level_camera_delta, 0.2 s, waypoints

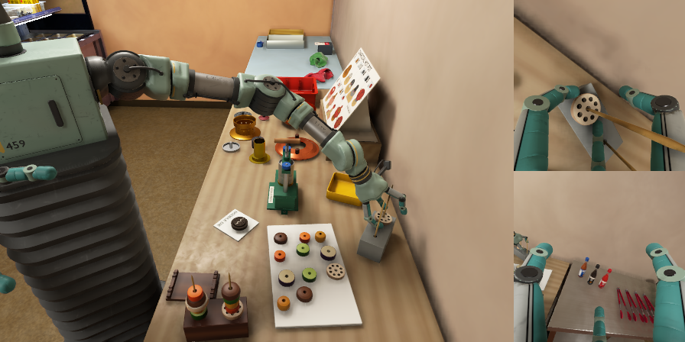R -301 259 276, 98 7 -18, -19 14 -97, 142, tips 0 -82 147, 71 41 147, -71 41 147. L 382 667 726, 61 78 -15, 69 -61 -39, 69, tips 0 42 147, 36 -21 147, -36 -24 147. Base. Camera 764, -1 57 82, 100 2 0

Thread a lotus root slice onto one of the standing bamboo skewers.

R499500500500500500500 L499486502501500499473t500483500i487507500m511510499 B500500500
